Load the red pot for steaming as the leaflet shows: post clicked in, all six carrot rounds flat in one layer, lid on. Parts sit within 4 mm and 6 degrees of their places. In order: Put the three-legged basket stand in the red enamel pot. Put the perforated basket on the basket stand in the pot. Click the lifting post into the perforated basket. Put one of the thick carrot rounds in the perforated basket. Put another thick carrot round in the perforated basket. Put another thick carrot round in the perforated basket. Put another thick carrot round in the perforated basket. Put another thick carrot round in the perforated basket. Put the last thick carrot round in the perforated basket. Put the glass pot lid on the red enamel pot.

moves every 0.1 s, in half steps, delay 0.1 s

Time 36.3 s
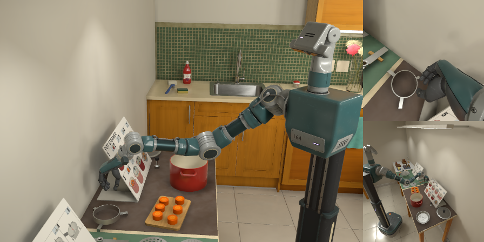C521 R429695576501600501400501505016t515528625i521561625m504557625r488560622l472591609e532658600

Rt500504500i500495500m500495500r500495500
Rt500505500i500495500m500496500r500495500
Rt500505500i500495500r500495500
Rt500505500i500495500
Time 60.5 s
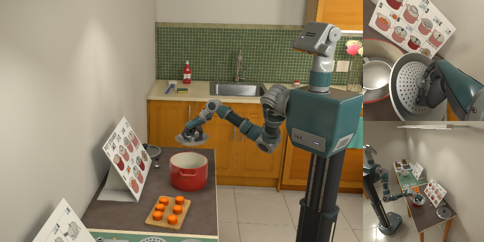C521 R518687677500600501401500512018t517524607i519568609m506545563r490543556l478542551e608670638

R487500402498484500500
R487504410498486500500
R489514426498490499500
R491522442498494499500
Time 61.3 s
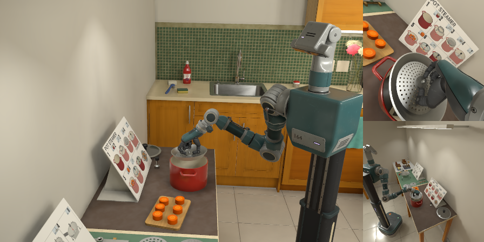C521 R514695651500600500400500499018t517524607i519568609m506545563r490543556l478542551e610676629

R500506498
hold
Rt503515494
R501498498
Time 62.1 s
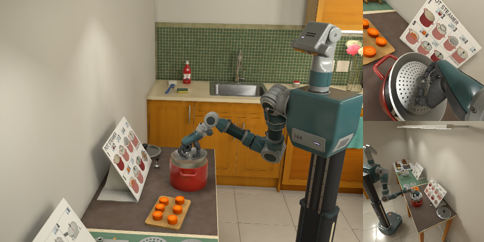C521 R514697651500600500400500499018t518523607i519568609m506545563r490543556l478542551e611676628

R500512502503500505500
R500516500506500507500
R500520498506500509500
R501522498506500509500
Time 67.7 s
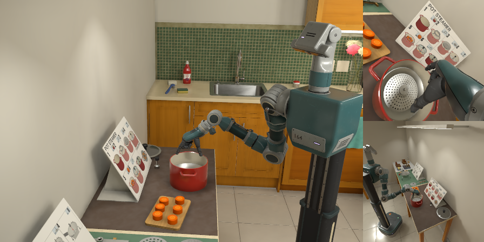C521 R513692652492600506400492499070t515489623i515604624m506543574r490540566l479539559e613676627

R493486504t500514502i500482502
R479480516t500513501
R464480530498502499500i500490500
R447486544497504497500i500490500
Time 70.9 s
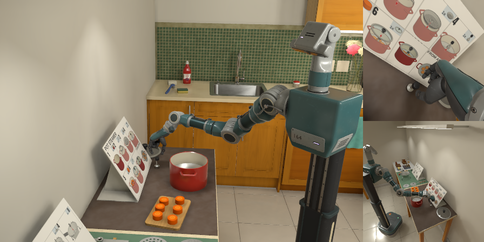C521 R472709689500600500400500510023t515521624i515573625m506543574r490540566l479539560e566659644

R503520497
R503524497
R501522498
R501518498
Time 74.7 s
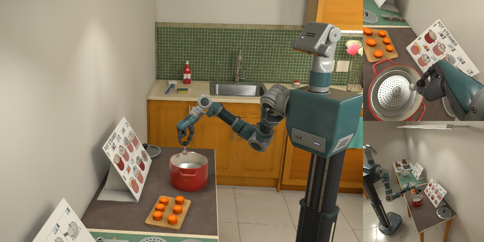C521 R511680653500600502406501466007t515532624i516563625m507545562r490542556l478542551e602670640

R513548486498498499500
R505560495
R501562498
R501552498
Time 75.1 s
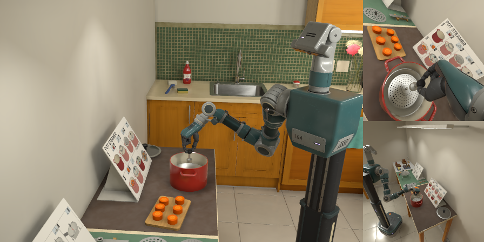C521 R514690651501600500406501465007t515532624i516563625m507545562r490542556l478542551e606673635

R501534498
R501520496
hold
R500500498t507538480r500501500
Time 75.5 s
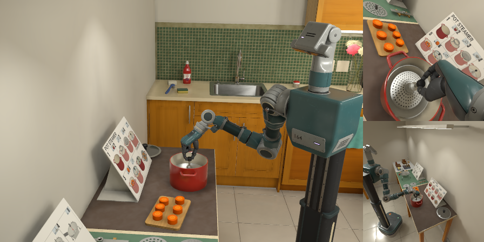C521 R514697650501600500406501465007t515532624i516563625m507545562r490542556l478542551e607674633

hold
hold
hold
hold
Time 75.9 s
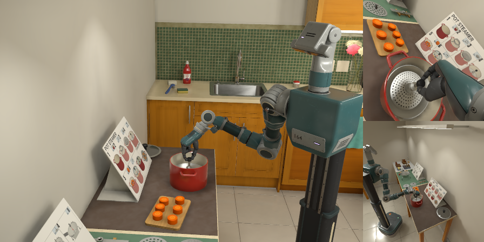C521 R514697650501600500406501465007t516532624i516563625m507545562r490543556l478542551e607674633

hold
hold
hold
R500500498
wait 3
R500500498500500502500
R500502498
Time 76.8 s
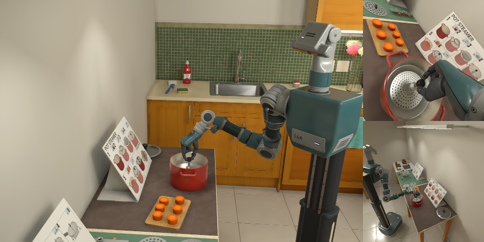C521 R514697651500600501406500465007t516532624i516563625m507545562r490543556l478542551e607674633

R501506498501500504500
R501510498501500504500
R501514498501500504500
R501518498
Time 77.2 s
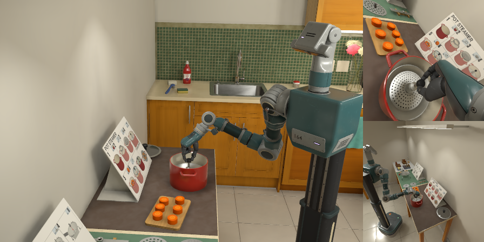C521 R513700651497600501406498465007t516532624i516563625m507545562r490543556l478542551e608675632

R501518498500500502500e497508488
R500516498
R500512498
R500508498
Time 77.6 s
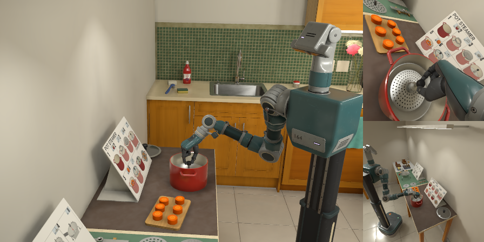C521 R513703651497600501406497465007t516532624i516563625m507545562r490543556l478542551e609676629

R501508498
R501512498
R501516498
R501520498
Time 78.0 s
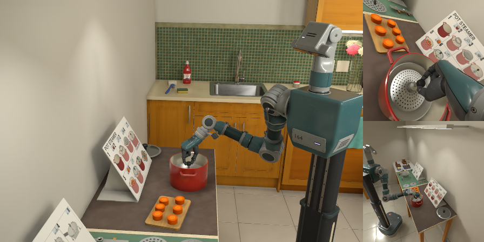C521 R513704651496600501407497465007t516533623i516564625m507545562r490543556l478542551e608676629

R501524498
R501526498
R501526498t504537481
R501528498
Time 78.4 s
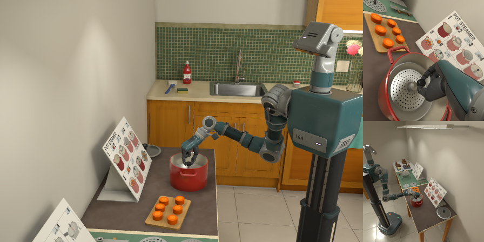C521 R513704651495600502407496465007t516533623i516564625m507545562r490543556l478542551e608676629

hold
hold
R501522498
R501516498
R501510498
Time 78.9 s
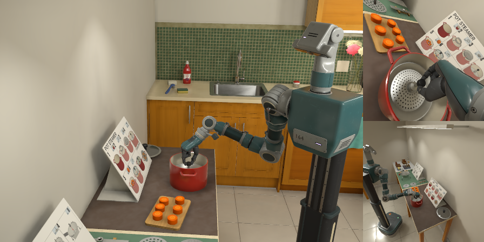C521 R513704651496600501407497465007t516533623i516564625m507545562r490543556l478542551e608676629

R501504498
R501500498
R501494498
R501492498
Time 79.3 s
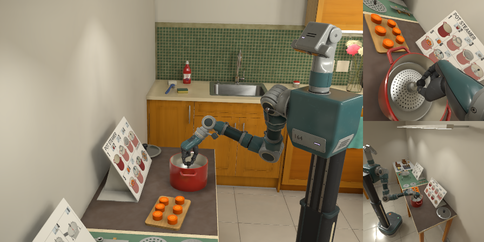C521 R513703651497600501406497465007t516533623i516564625m507545562r490543556l478542551e609676630

R501492498
hold
R501494496
R501496496
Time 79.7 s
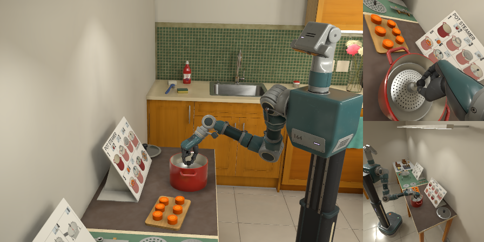C521 R513702651497600501406497465007t516533623i516564625m507545562r490543556l478542551e609676630

hold
hold
R501502498
R501504498
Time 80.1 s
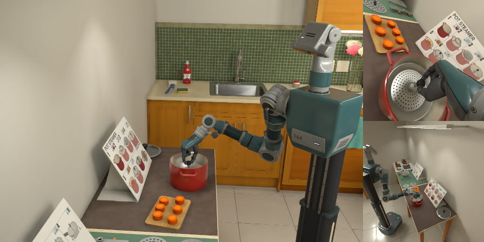C521 R513703651497600501406497465007t516533623i516564625m507545562r490543556l478542551e609676630

R501504498
R500504498
hold
hold
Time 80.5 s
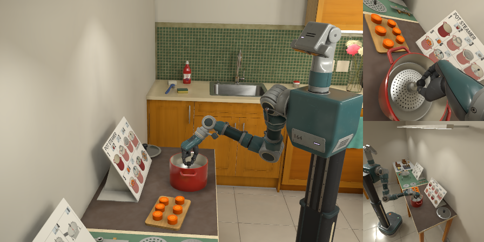C521 R513704651497600501406497465007t516532623i516564625m507545562r490543556l478542551e609676630

Rt503529487i505469486
Rt501511497i502489497
Rt500499500i500501500
R501502498t500499500
Rt500499500i500502500
Rt500498500i500502500
Rt500493500i500505500m500499502r500499501l500499501
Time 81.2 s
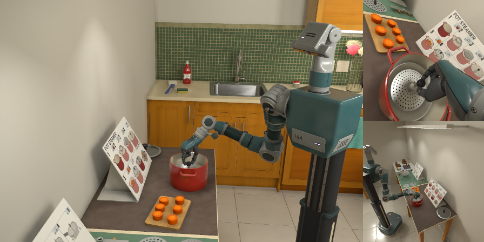C521 R513704651497600501406497465011t516530624i516567625m507545562r490543556l478542551e609676630

Rt499486500i499511500m500499505r500500503
Ri499511500m500499506r500499504l501498505
Ri499506500m500500506r500498507l501499503
Rm500500506l501499506
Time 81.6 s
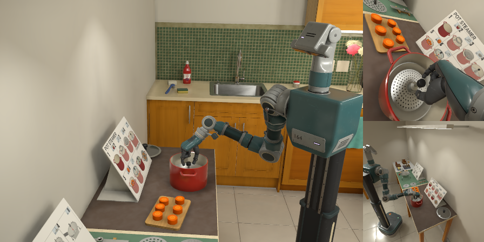C521 R513704651497600501406497465029t515517624i515578625m507544569r490542561l479540554e609676630

Rm500499505r500499504l500499504
R501496498t500500501r500500502l500499504
R501490498m500500502r500500502
R500480498
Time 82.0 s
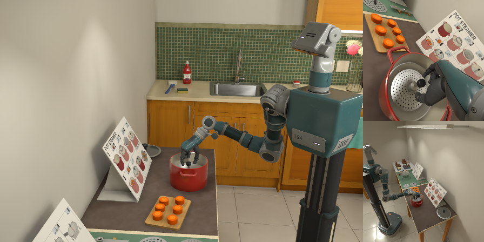C521 R514703651497600501406497465030t515516624i515578625m507543573r490540565l478539559e609676630

R500464498
R500450494
R498454484500498500500
R492466469500496498500
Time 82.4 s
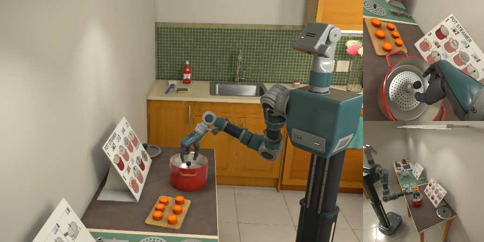C521 R513695650496600501407497465030t515516625i515578625m507544574r490540566l478539559e608674633

R486478446497492495500e473502501
R481484426497486495500
R477494409496480493500
R474502399496476491500
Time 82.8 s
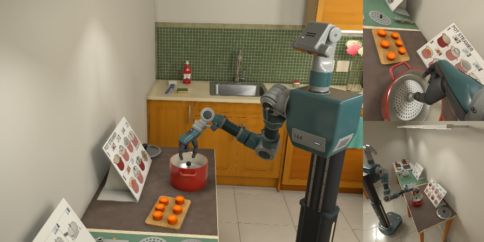C521 R509691635501600499411500455030t515516625i515578625m507544574r490540566l478539559e602675633

R473508395495474489500
R473516395495474489500
R475530401496474491500
R479542410496474491500
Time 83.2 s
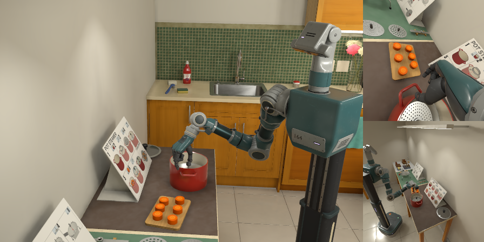C521 R503695613509600497421505439030t515516625i515578625m507544574r490540566l478539559e592675632

R484556428498478490500e463510478
R488564445498480492500e472512478
R493566467499486496500e485510481
R498560484500492498500
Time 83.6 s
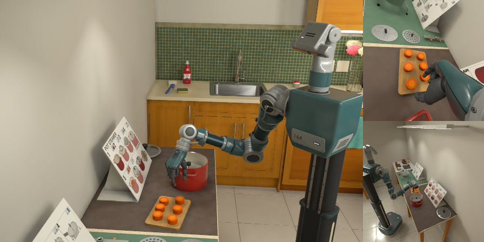C521 R500706602515599497431509428030t515516625i515578625m507544574r490540566l478539559e586678628

R502546493
R503528497
R502512500
R502502500
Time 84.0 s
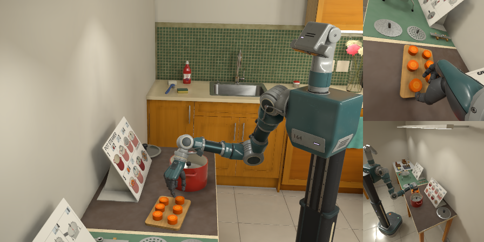C521 R500715600516599497433509427030t515516625i515578625m507544574r490540566l478539559e587678626

hold
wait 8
R502502501t500498500i500502500
R502508501
R502516500498498500500
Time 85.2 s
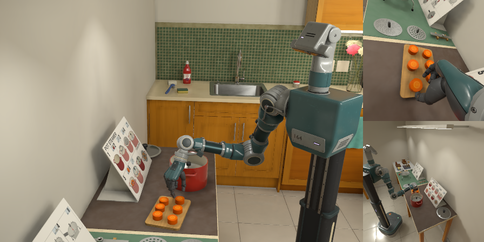C521 R500716601516599497432509427031t515515625i515579625m507544574r490540566l478539559e587678626

R504522499
R502524500500500500500
R502522500
R502516500
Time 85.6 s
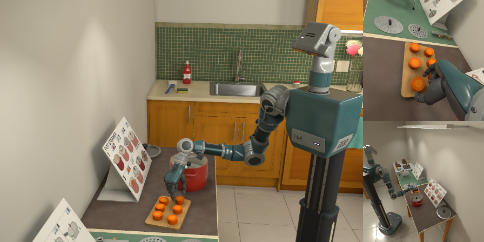C521 R500721601516599497433508426032t515514625i515579625m507544574r490540566l478539559e587679625

R502510500
hold
R501500498
hold
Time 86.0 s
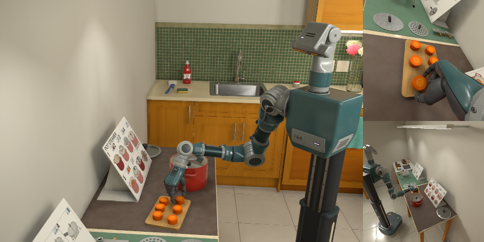C521 R500723601516599497433508426032t515515625i515579625m507544574r490540566l478539559e588679625

hold
Rt500503500i500497500
Rt500506500i500495500
Ri500495500
Rt500505500i500495500
Rt500505500i500495500
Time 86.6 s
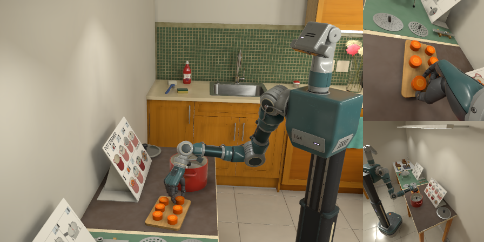C521 R500722601516599497433508426024t515520625i515574626m507544574r490540566l478539559e588679625

Rt500501500i500499500
Rt501505499i501495499m500500499
Rt501506499i501493499m500500497r500500497l501500497
R502498500t501508499i501492499
R502492500i501492499m500500497r500500497
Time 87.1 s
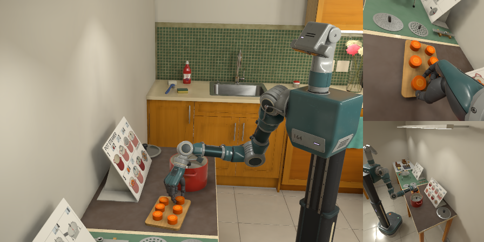C521 R500722601516599497433508426022t515521625i515573625m507544572r490540564l479539557e588679625

R502480500t500508499m500500497r500500497l500500498
R502466500500502500500t500508498m500500497l500500498
R502454501500508500500m500500497r500500497l500501498
R503444505500518500500m500500497r500500497l501501498
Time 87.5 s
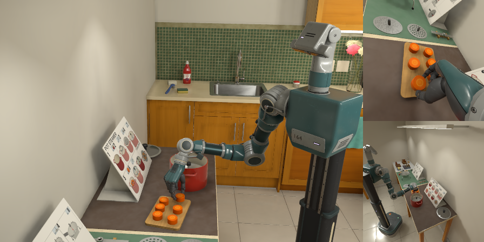C521 R500715601516599496430508429022t515522624i515573626m507544568r490540560l479540554e588678626

R504440509500526500500
R503442514500532500500i501492499m500500497r500501498l500501498e508504492
R503444518500536500500t501509499i501490498
R504448522500538500500t501510499i501489498m500501498
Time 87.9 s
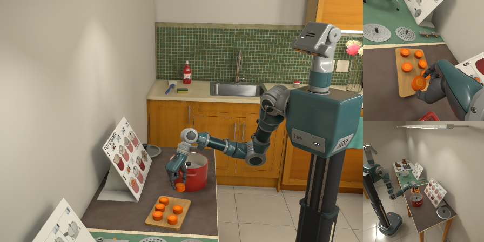C521 R500702604514599492414508449022t515522624i515573625m507544565r491541558l479541552e590679625

R506452530500536500500t501511498i501488497m500501498r499501499l500501499
R505456536500536500500t501512498
R505460542500538500500r499501499l500501499
R506466546502538500500r500501499
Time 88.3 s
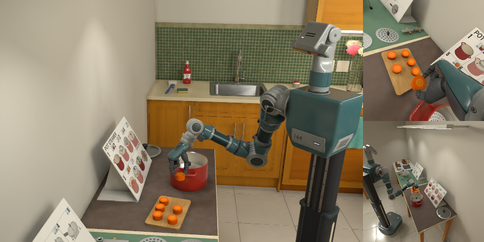C521 R501693613511599488404508475022t515522625i515572625m507545563r490542557l478542551e592679625

R507472550502536500500
R505478552500536500500
R505482552500536500500
R506488554500536500500
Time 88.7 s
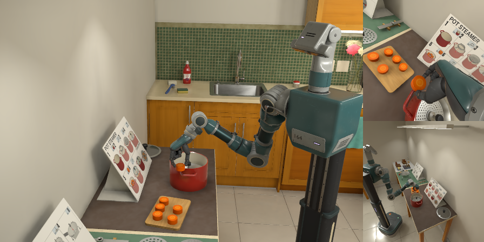C521 R502689623508599486400508498022t515522625i515572625m507545563r490542556l478542551e593680624

R506492556502538500500
R506496556502538500500
R506498554500536500500
R506502554500534500500
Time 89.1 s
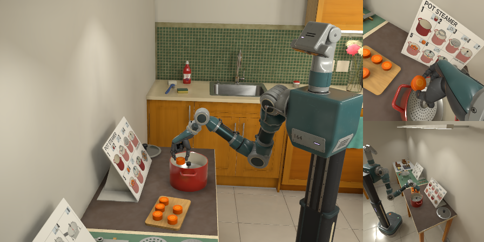C521 R503689635504599484404508526022t515522625i515572625m507545563r490542556l478542551e594680623

R506504554502532500500
R504512548502524500500
R504522540500514500500
R504538524
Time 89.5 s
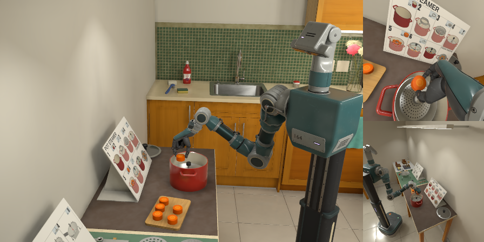C521 R504692647502599483410509543022t515522625i515572625m507545563r490542556l478542551e595680623

R502552508502502500500
R502560500
R501558498
R501544498
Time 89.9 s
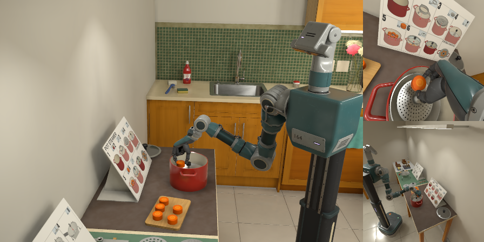C521 R504705647502599484411509544022t515522625i515572625m507545563r490542556l478542551e598682619

R501528498
R501512498
hold
hold
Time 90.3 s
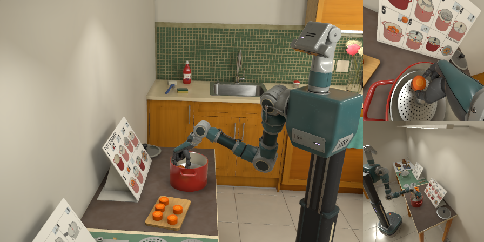C521 R504707647502599484410509544022t515522625i515572625m507545563r490542556l478542551e599682618

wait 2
R501504498
R503512497
R503520497
R501524498
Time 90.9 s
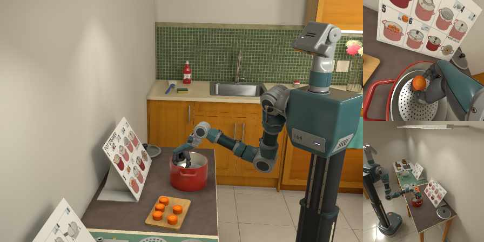C521 R504710647502599484410509544022t515522625i515572625m507545563r490542556l478542551e600683617

R501524498
R501522498e497506488
R501516498
R501510498
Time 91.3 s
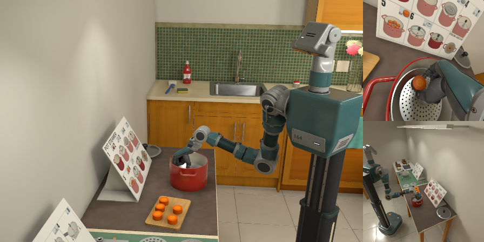C521 R504715647502599484410509544022t515522625i515572625m507545563r490542556l478542551e600684615

R502504500
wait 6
Rt501506499i501494499
Rt499500500i500500501
Rt500499500i500501500
Rt500498500i500501500
Rt500498500i500502500
